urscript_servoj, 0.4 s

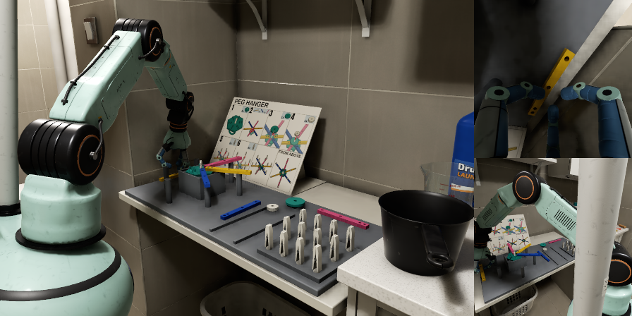R joints -34 44 79 8 44 -64, 472 381 46, -1 21 -98, -2 98 21, 27, tips 0 -22 132, 18 11 132, -18 11 132. Torso joints 257. Base. Camera -288 -783 479, 65 71 -28, 73 -68 -2
servoj([-0.5856, 0.7619, 1.3863, 0.1367, 0.7646, -1.1094])
rq_move(207)
set_thumb([0.000, -0.022, 0.132])
set_index([0.018, 0.011, 0.132])
set_middle([-0.018, 0.011, 0.132])
set_torso([0.257])
set_base([0.000, 0.000, 0.0000])

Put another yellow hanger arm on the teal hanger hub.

servoj([-0.5812, 0.8024, 1.3842, 0.1438, 0.7269, -1.1225])
set_middle([-0.019, 0.011, 0.132])
